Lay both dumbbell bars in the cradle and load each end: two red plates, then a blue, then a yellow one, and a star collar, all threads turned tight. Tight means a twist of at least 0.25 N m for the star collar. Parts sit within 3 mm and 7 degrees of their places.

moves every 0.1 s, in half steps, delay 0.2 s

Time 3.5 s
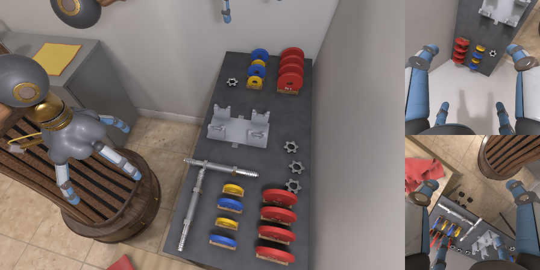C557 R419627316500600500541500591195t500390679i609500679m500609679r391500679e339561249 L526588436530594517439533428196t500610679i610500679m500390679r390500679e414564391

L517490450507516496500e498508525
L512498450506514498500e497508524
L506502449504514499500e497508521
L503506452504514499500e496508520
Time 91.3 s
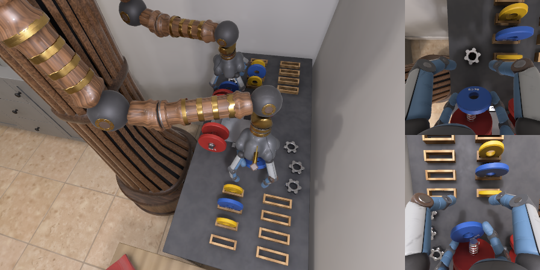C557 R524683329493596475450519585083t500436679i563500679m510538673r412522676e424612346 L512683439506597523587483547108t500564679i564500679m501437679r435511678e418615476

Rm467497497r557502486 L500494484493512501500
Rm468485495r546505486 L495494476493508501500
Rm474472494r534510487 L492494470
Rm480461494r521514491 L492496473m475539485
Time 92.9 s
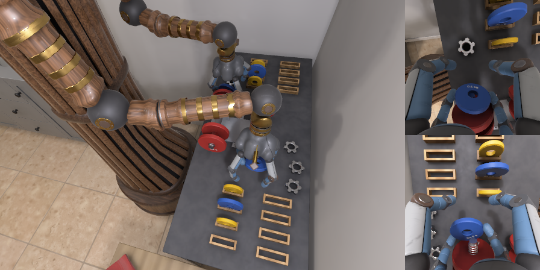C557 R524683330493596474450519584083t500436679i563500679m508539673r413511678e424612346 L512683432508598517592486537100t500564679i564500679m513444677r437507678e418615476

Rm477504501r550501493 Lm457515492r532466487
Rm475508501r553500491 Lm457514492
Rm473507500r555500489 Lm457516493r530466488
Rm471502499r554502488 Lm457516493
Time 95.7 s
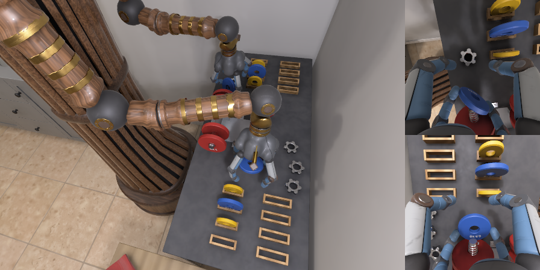C557 R523683329493596475450519584117t500436679i563500679m507573679r439502678e423612346 L514684440507598517592487537084t500564679i564500679m517460673r419479677e416615477

Rm480463494r519513493 Lm459499498r558502486
Rm488458494r510516497 Lm457500498r556501486
Rm495454493r502519499 Lm455504497r552498486
Rm516500503r478502507 L496496498498498501500m455510496r545494486
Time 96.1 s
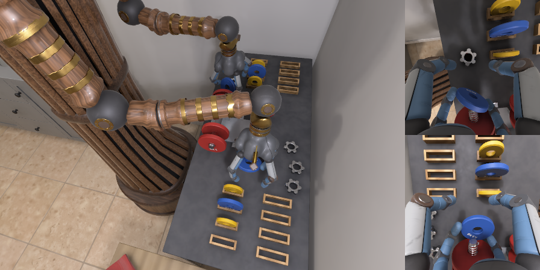C557 R523683329494596474450519584129t500436679i563500679m484584678r462489672e423612346 L514684440507598517592487537097t500564679i564500679m518447676r427487678e416615477

Rm520516506r470495508 L495494497498494501500r539490486
Rm518519506r474493507 L489494494500488500500m466529492r533484487
Rm509511502r484495503 L485492492500482500500m476540491r522479490
L482492489498480501500m486547491r511475494
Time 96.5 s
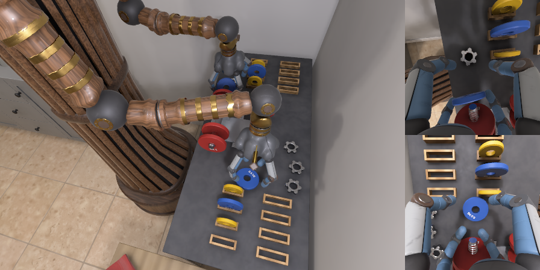C557 R523682329494597475450518584097t500436679i563500679m491552677r452505676e423612346 L513684440507598517591487539129t500564679i564500679m490415679r453508676e416615477

L482492486497480500500m495552492r501473498
Rm501501500 L483492475497486500500m500556491r493471501
L484492464497492500500m502559489r488469503
L488494460m500560487r486465502
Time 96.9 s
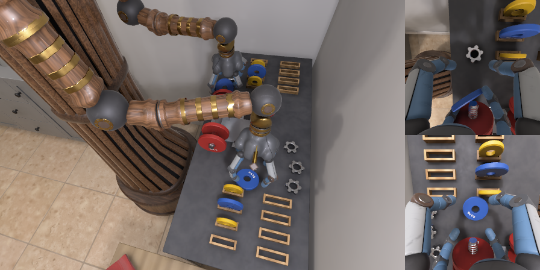C557 R524682330494597475450518584107t500436679i563500679m499563679r437500679e423612346 L510683438505598518585486551132t500564679i564500679m475412676r467511671e415615477

L493492461496498501500m496556486r486459501
L496490471m492551485r494457498
L498490486m492543486r506458496
Lm488537486r510458495
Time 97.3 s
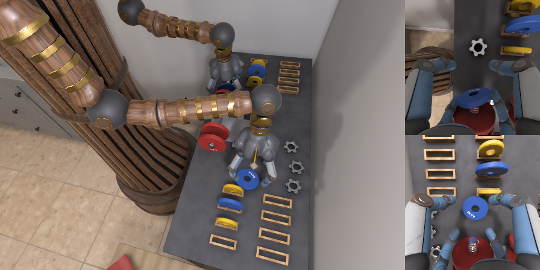C557 R524682330494597475450518584107t500436679i563500679m500563679r437500679e424612346 L507684433504598519583486554108t500564679i564500679m495436679r434514679e417615476

Lm483531487r518465493
Lm483525489r509485496
Lm482521491r503490498
Lm481518492r502493499
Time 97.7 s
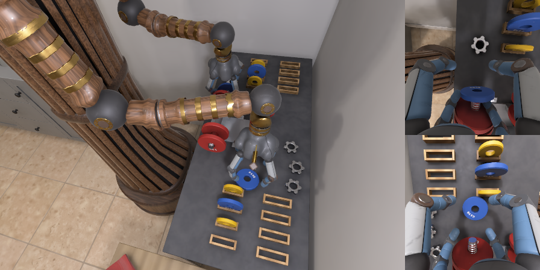C557 R523682330494597475450518584107t500436679i563500679m500563679r437500679e423612346 L506683432503598518582488556093t500564679i564500679m504451676r440483677e417615476

Lm480516493r501495499
Lm479514494r499497500
Lm479512495r498498500
Lm480511496r497499501
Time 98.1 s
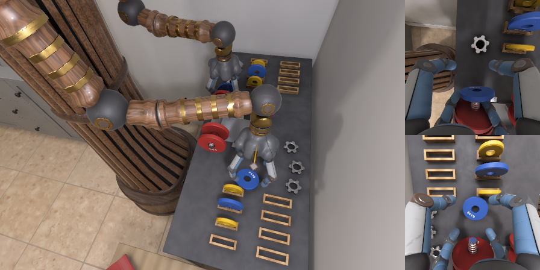C557 R523682330494597475450518584107t500436679i563500679m500563679r437500679e424612345 L506683432502599517582489556095t500564679i564500679m504449676r441484677e417615476

Lm483511496r495500500
Lm485506498r494501500
Lm494496501r494504500
Lm498491503r496501500
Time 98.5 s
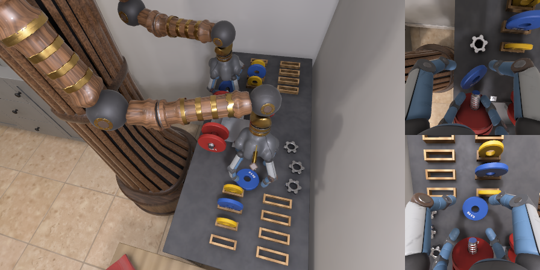C557 R523682329494597475450518584107t500436679i563500679m500563679r437500679e424612345 L507683431503599516583488555088t500564679i564500679m488456674r441486678e417615475

Lm500488504r497501501
Lm502485503r498502501
Lm504484503r498503501
Rt500502500i497500500m500497500r503500500 L496500498t500497500i497500500m508501502r502510501
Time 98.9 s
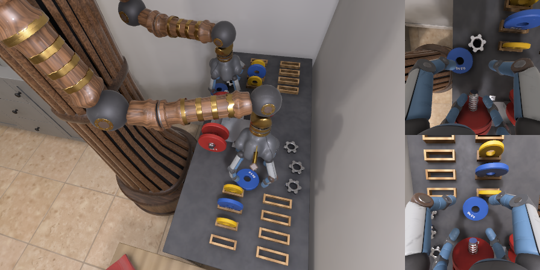C557 R523682329494597475450518584107t500436679i563500679m500563679r437500679e424612346 L508683431504599517583488555093t500564679i564500679m486452676r436489678e417615476

R498500501504500499500t500508500i492500500m500492500r508500500 L500500506t500491500i491500500m510511501r509509500
R498502501511500498500t500512500i488500500m500488500r512500500 L503500519t500488500i488500500m508512500r512507500
R498506501520498496500t500512500i488500500m500488500r512500500 L512498538t500488500i488500500m505513500r513502500
R498508501527498492500t500512500i488500500m500488500r512500500 L519498549t500488500i488500500m502513500r512501500
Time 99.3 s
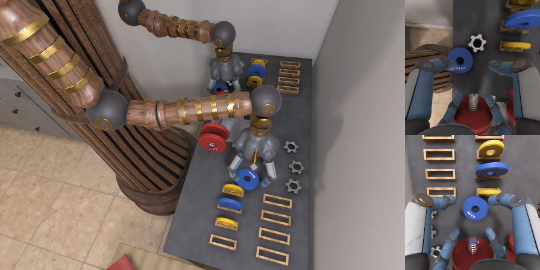C557 R524682330494597476450517585103t500438679i561500679m500561679r439500679e423612346 L508683431504599517583488555095t500561679i561500679m495447679r437498679e417615476

R498508501532498491500t500511500i488500500m500488500r512500500 L533500543493500501500t500488500i488500500m501511500r512500500
R500508503533498489500t500512500i488500500m500488500r512500500 L548502524484502503500t500488500i487500500m501506500r513500500
R501510502535500491500t500511500i488500500m500488500r512500500 L570508497471502507500t500493500i488500500m500503500r513500500
R498510501535502491500t500505499i493500498m500492498r508500498 L584514474461504510500t500495500i494500500r506500500
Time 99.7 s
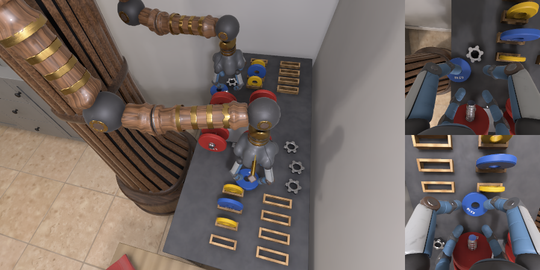C557 R524684331499600495449504586072t500454679i546500679m500546679r453500679e421613345 L512683440503599515583489555063t500545679i546500679m500462679r452500679e417615476

R500510500535502491500t500501500i499500500m500498500r502500500 L593518464457504511500t500496500i496500500r506500500
R498510504535502491500t500502499i497500499m500497499r503500499 L593518461453504510500t500496499i495500498m500505498r504500498
R498510501532502491500t500509497i488500496m500488496r512500496 L590516461454506508500t500498500i499500500m500500499r503500500
R497510503530502492500t500501501i499500501m500499501r501500501 L583514464457506506500r501500500
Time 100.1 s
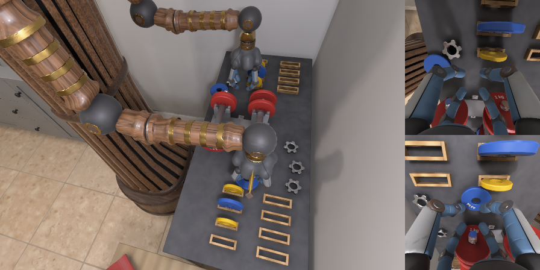C557 R524687332505598521449485585053t500463678i536500678m500535678r464500678e419613343 L530686435495599489584510553052t500536679i536500679m500465679r463500679e432616471

R498506501523502493500t500501500i498500499m500498499r503500499 L561510473467504505500m500498501
R498502501514500495500t500497502i505500502m500506502r495500502 L538506483479502503500
Ri503500501 L516502491
hold
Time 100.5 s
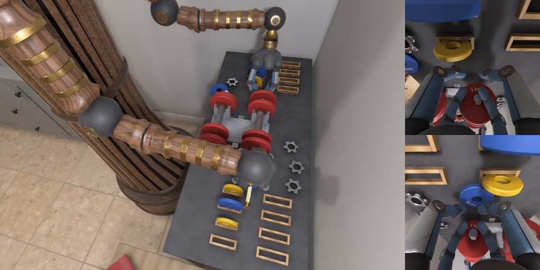C557 R525689333511590541449470580045t500466678i532500677m500531678r469500678e419612341 L547689426488591460585530543049t500534679i535500679m500466678r465500679e453613467

R497498503i501500501m500501501 L494498500
L496498501499498498500
hold
hold
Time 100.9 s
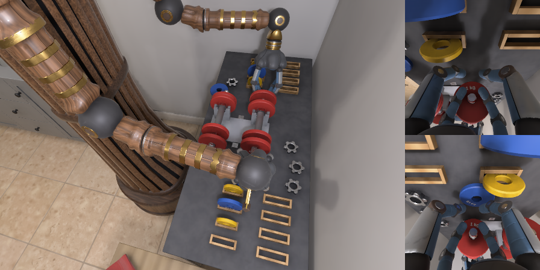C557 R525689333512589543448468580049t500466679i535500678m500535678r466500678e419612340 L549689425487589457585532542050t500534679i535500679m500465679r465500679e455612467

hold
hold
R500498506 L498498494
R501498513 L495498488
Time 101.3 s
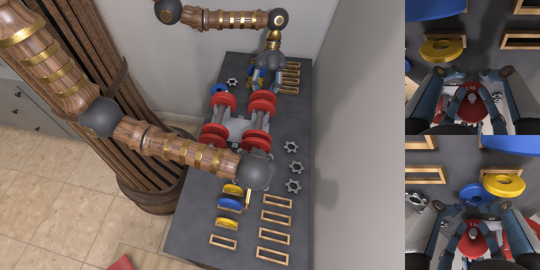C557 R525689333512589543448468580049t500466679i535500679m500535679r466500678e419612340 L549690425488589456585532542050t500534679i535500679m500465679r465500679e455613467

R504498523 L491498478
R506498532 L491500471
R508500536 L489500467
R508500536 L488498465
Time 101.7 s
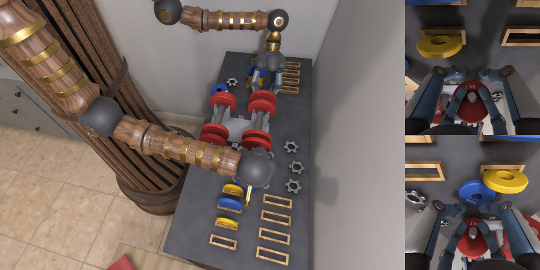C557 R525689336512589543448468580049t500466679i535500679m500535679r466500678e419612341 L549689422488589456585532542050t500534679i535500679m500465679r465500679e454613467

R506498534 L487498461
R505498533 L488498462m498497501r498498501
R504500526r498501501 L492498473r497498501
R503500519m498503501r497501501 L494498484m498497501
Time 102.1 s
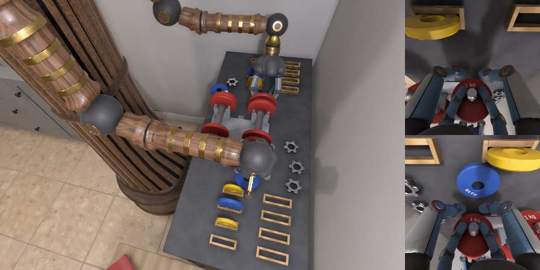C557 R528689343512589543448469580048t500466679i535500679m502533678r467499678e419613342 L547690415488589456585533542048t500534679i535500679m502467678r467501679e453613466

R501500513r497502501
Rm497503501r496502501 Lm497496501
R498498504500500500500m497504501 Lm496496501r496498501
Rr496502502 Lm496495501
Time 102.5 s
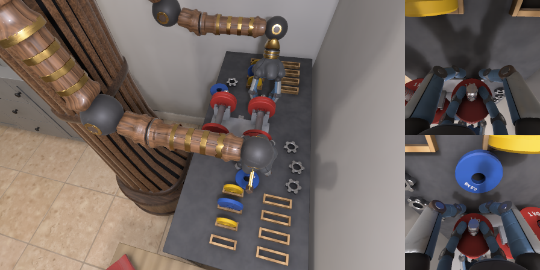C557 R528689347512589543448468580048t500466679i535500679m502533678r467499678e420613343 L546689411488589456585532542048t500534679i535500679m502467679r467501679e453613465

Rm497504501 Lr496497501
R498498501r496502502
R495498491m497504501 Lm496495501r496497500
R490498474 Lm496494501
R482496446m500501500r500500499 Lm496494501
